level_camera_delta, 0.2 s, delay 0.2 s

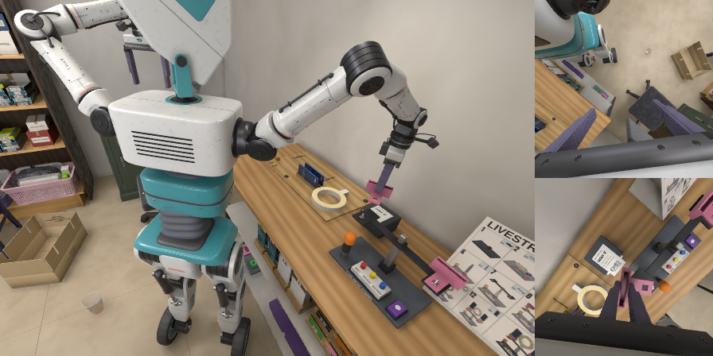R 429 471 683, -2 100 3, -50 2 -86, 19. L -451 248 1011, 0 100 0, -98 0 19, 128. Base. Camera 720, 3 56 83, 100 -6 0

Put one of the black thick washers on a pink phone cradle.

R492500476500534502491 L500500500 B500500500
